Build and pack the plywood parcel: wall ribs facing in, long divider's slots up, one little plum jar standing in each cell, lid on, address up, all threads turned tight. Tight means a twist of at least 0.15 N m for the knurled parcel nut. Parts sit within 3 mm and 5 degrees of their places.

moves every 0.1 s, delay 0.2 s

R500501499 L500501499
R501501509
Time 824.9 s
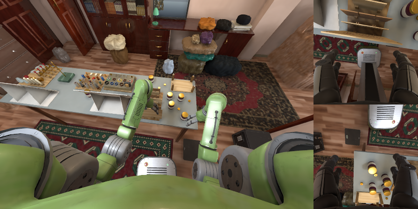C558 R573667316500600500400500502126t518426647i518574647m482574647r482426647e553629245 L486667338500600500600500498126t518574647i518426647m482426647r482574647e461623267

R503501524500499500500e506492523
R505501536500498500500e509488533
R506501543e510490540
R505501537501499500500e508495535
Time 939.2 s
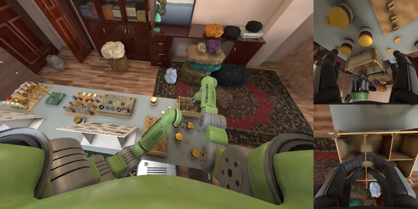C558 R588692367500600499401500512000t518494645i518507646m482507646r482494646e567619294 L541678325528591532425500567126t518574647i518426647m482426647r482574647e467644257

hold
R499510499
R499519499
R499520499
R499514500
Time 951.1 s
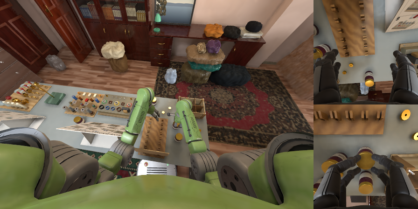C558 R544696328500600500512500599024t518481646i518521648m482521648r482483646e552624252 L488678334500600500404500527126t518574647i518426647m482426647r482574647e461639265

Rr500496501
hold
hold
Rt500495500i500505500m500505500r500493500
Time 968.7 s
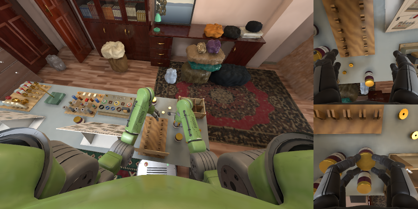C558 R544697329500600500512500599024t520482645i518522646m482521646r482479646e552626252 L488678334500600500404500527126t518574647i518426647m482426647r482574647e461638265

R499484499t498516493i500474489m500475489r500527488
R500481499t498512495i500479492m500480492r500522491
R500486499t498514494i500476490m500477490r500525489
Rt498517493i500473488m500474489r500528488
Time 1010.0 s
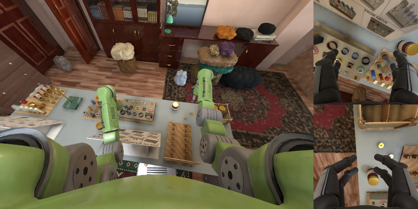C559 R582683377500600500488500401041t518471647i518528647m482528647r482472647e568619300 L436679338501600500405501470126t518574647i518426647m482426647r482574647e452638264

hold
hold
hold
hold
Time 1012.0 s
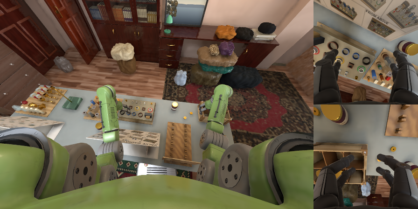C558 R602685342500600500403500523054t518465647i518535647m482535647r482465647e567627271 L434679338500600500405500470126t518574647i518426647m482426647r482574647e449638265

R520502466500546500500
R520502466499546500500e499500483
R519503466499545500500e499501485
R519505466499545500500
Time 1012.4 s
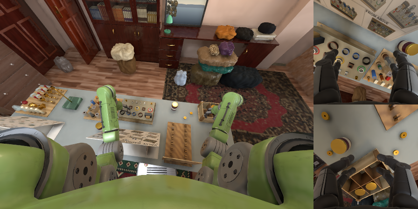C558 R609685330500600501431499572054t518465647i518535647m482535647r482465647e567627265 L434679338500600500405500470126t518574647i518426647m482426647r482574647e449638265

R518509469499541500500
R515514473499536500500
R510519482500525500500
R505522489500514500500
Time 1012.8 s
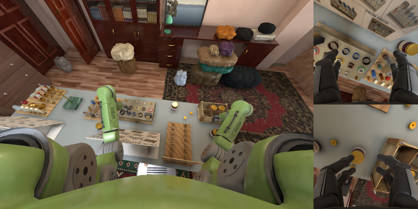C558 R618688315499600500493500600054t518465647i518535647m482535647r482465647e566628258 L434679338500600500405500470126t518574647i518426647m482426647r482574647e449638266

R502518496500505499500
R500512498
hold
R499502499500500500500
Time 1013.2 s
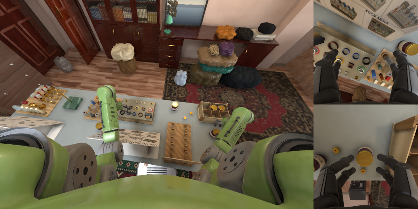C558 R620695311499600500512500599054t518465647i518535647m482535647r482465647e566629257 L434679338500600500405500470126t518574647i518426647m482426647r482574647e449638266

hold
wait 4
R500501500
hold
hold
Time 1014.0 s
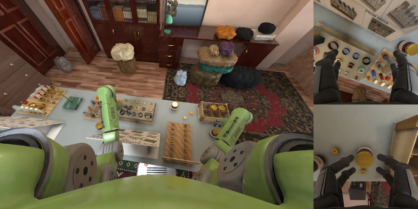C558 R620696311500600500512500599054t518465647i518535647m482535647r482465647e566630257 L434679338500600500405500470126t518574647i518426647m482426647r482574647e449638265

hold
R500503497
R499507495
R499510496
R499511498
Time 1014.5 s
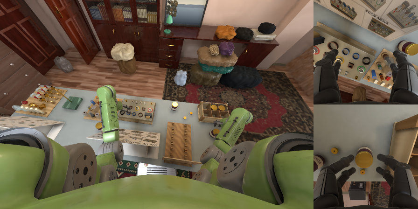C558 R620696311500600500512500599054t518465647i518535647m482535647r482465647e566630257 L434679338500600500405500470126t518574647i518426647m482426647r482574647e449638265

R500508499
R500505499
hold
R500502499
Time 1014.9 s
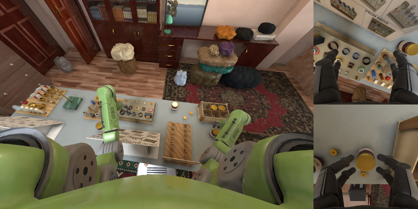C558 R620700310499600500512500599054t518465647i518535647m482535647r482465647e565631256 L434679338500600500405500470126t518574647i518426647m482426647r482574647e449638266

hold
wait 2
Rt500506500i500494500m500494500r500506500
Rt500512500i500489500m500489500r500511500
Rt500512500i500488500m500488500r500512500
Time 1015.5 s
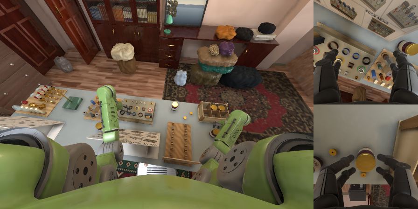C558 R620701310500600500512500599054t518465647i518535647m482535647r482465647e566631256 L434679338500600500405500470126t518574647i518426647m482426647r482574647e449638265

Rt500504499i500494499m500494499r500506499
Rt500509497i500486496m500487496r500513496
Rt500514495i500480493m500481493r500519493
Rt500513496i500482494m500482494r500517494
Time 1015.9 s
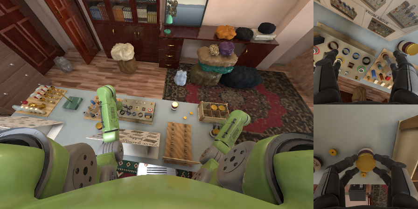C558 R620701310499600500512500599034t518475646i518525646m482524646r482476646e565631256 L434679338500600500405500470126t518574647i518426647m482426647r482574647e449638265

Rm500484495
R500497499t500511496i500484494
R500493499
R500492500i500484495r500515495
Rr500516495
R499498499t500512496i500482494m500482494r500518494
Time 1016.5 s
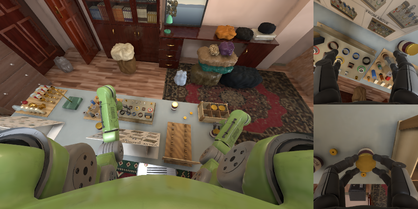C558 R620700310499600500512500599032t519476646i518524646m482524646r482476646e565631256 L434679338500600500405500470126t518574647i518426647m482426647r482574647e449638265

Rt500514495i500479492m500479492r500521492
Rt499516494i500476491m500477491r500523491
Rt499517493i500475490m500476490r500525490
hold
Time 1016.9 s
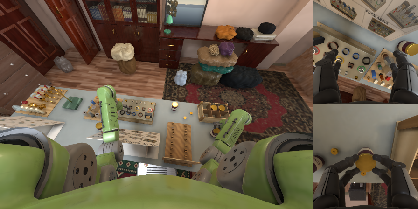C558 R620698310500600500512500599031t519477646i518524646m482523646r482477646e565631256 L434679338500600500405500470126t518574647i518426647m482426647r482574647e449638265

R500498499
R500494499m500475490
R500487499
R499481499t500517494i500474490r500525490
R499474499
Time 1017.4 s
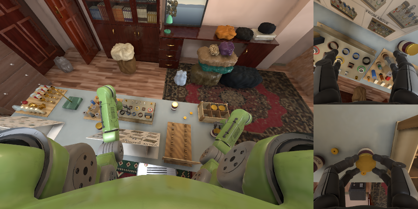C558 R620697310500600500512500599031t519477645i518524646m482523646r482477646e565630256 L434679338500600500405500470126t518574647i518426647m482426647r482574647e449638265

R499469499
R500465500
R501463501500500500500
R504466505
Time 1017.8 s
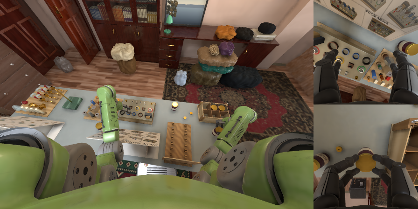C558 R619686310500600500512500599031t519477646i518524646m482523645r482477646e565626256 L434679338500600500405500470126t518574647i518426647m482426647r482574647e449638265

R509471512
R516479521
R522486531
R527492538
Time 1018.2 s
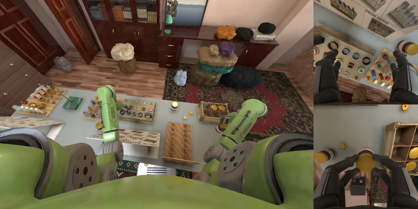C558 R622672314500600500512500599031t519477646i518524646m482523645r482477646e570620261 L434679338500600500405500470126t518574647i518426647m482426647r482574647e450638266

R530494543
R531497542
R529498541e531486537 Le500498501
R525501534
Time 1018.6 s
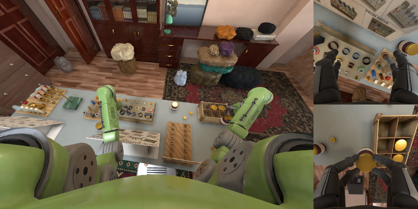C558 R632670328499600499512501599031t519477646i518524646m482523645r482477646e579616272 L434679338500600500405500470126t518574647i518426647m482426647r482574647e449638265

R518505526
R511508516
R505510508
R501509502t499516494i501475490m501476490r501525490
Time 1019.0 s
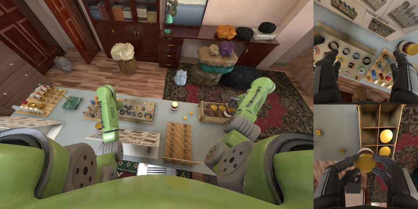C558 R643670343499600499512501599031t519477646i518524646m482523645r482477646e592609286 L434678338500600500405500470126t518574647i518426647m482426647r482574647e449637265

R499506499i501475490m501476490r501525490
R499502499i501475490m501476490r501525490
R499501499t499517494i501474490m501475490r501525490
Ri501474490m501475490r501525490
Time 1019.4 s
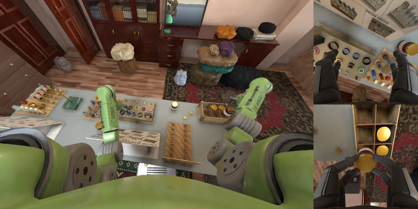C558 R644674345500600500512500599031t519477646i518524646m482523645r482477646e592610287 L434678338500600500405500470126t518574647i518426647m482426647r482574647e449637265

Ri501474490m501475490r501525490
Ri501474490m501475490r501525490
Ri501475490m501475490r501525490
Ri501475490m501475490r501525490
Ri501475490m501475490r501525490
Ri501475490m501475490r501525490
R498499499i502475490m502476490r502525490
Ri502475490m502476490r502525490
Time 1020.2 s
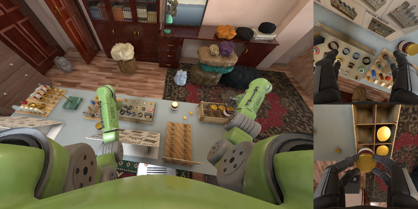C558 R644674345500600500512500599031t519477646i518524646m482523645r482477646e592610287 L434678338500600500405500470126t518574647i518426647m482426647r482574647e449637265

Ri502475490m502476490r502525490
Ri502475490m502475490r502525490
Ri502475490m502475490r502525490
Ri502475490m502475490r502525490
R499504499i502475490m502476490r502525490
R499510499t499516494i502475490m502476490r502525490
R499516499i502475490m502476490r502525490
R499519499i502475490m502475490r502525490
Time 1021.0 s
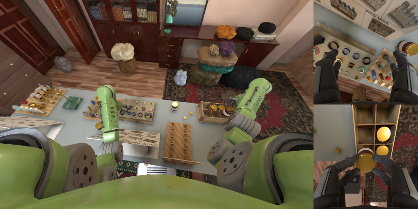C558 R644674345500600500512500599031t519477646i518524646m482523645r482477646e592610287 L434678338500600500405500470126t518574647i518426647m482426647r482574647e449637265

R499524499t499517494i502474490m502475490r502525490
R499527499i502474490m502475490r502525490
R499528499i502474490m502475490r502525490
R499526499i502475490m502475490r502525490
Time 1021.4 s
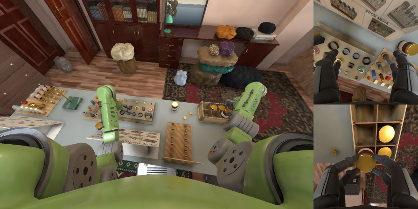C558 R644684345499600500512500599031t518477646i518524646m482523645r482477646e593613288 L434678338500600500405500470126t518574647i518426647m482426647r482574647e449637265

R499522499i502475490m502475490r502525490
R499516499i502475490m502475490r502525490
R499511499i502475490m502476490r502525490
R499506499i502475490m502476490r502524490
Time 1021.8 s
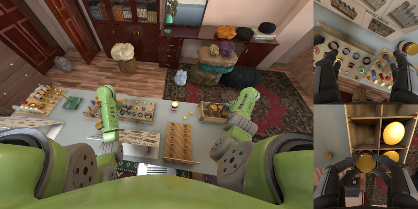C558 R644695345499600500512500599031t518477646i518524646m482523645r482477646e593615289 L434678338500600500405500470126t518574647i518426647m482426647r482574647e449637265

R499502499i502475490m502476490r502524490
Ri502475490m502476490r502524490
Ri502475490m502475490r502524490
Ri502475489m502475490r502524490
